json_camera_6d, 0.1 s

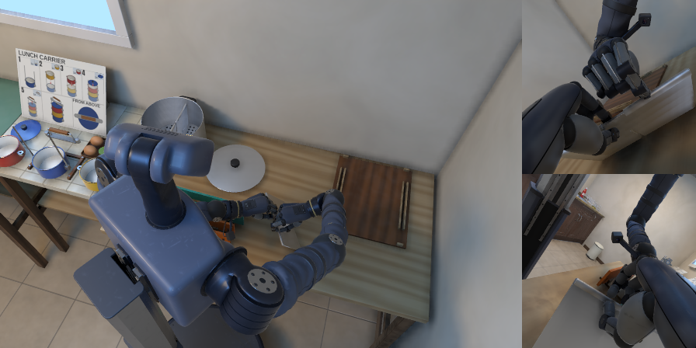R 58 198 1399, -51 60 62, -83 -16 -53, 0, tips 17 38 106, 18 58 108, 7 45 63, -10 43 56, -22 42 51. L 51 148 1445, 63 35 70, -74 53 41, 0, tips 16 -41 124, 17 -54 125, 7 -44 64, -10 -42 57, -22 -42 51. Base. Camera 1325, 1 -60 -80
{"right": {"position": [0.058, 0.198, 1.399], "rotation": [0.218, 0.786, -0.579, -0.834, -0.158, -0.528], "gripper": 0.000, "thumb": [0.017, 0.038, 0.106], "index": [0.018, 0.058, 0.108], "middle": [0.007, 0.045, 0.063], "ring": [-0.010, 0.043, 0.056], "little": [-0.022, 0.042, 0.051]}, "left": {"position": [0.051, 0.148, 1.445], "rotation": [0.224, 0.777, -0.589, -0.743, 0.527, 0.412], "gripper": 0.000, "thumb": [0.016, -0.041, 0.124], "index": [0.017, -0.054, 0.125], "middle": [0.007, -0.044, 0.064], "ring": [-0.010, -0.042, 0.057], "little": [-0.022, -0.042, 0.051]}, "base": [0.000, 0.000, 0.000]}

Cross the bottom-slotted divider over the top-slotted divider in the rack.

{"right": {"position": [0.058, 0.198, 1.399], "rotation": [0.217, 0.786, -0.579, -0.834, -0.159, -0.528], "gripper": 0.000, "thumb": [0.017, 0.036, 0.106], "index": [0.018, 0.060, 0.108], "middle": [0.007, 0.045, 0.063], "ring": [-0.010, 0.044, 0.055], "little": [-0.021, 0.041, 0.051]}, "left": {"position": [0.051, 0.149, 1.445], "rotation": [0.223, 0.777, -0.589, -0.744, 0.526, 0.412], "gripper": 0.000, "thumb": [0.018, -0.061, 0.115], "index": [0.020, -0.034, 0.115], "middle": [0.007, -0.045, 0.063], "ring": [-0.010, -0.042, 0.057], "little": [-0.021, -0.042, 0.051]}, "base": [0.000, 0.000, 0.001]}
